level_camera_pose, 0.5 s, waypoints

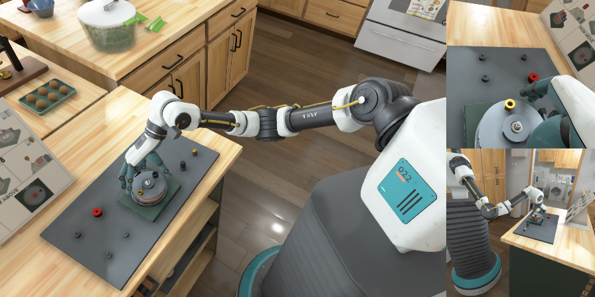R -172 715 455, 16 94 -31, -89 0 -46, 96, tips 16 -13 123, 24 106 124, 6 107 125, -10 41 65, -22 39 59. Camera 798, 4 77 63, 100 -6 0
R457679364516594469411500454096t500500500i500500500m500500500r500500500l500500500

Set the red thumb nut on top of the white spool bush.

R457671364516594470411500454096t499500500
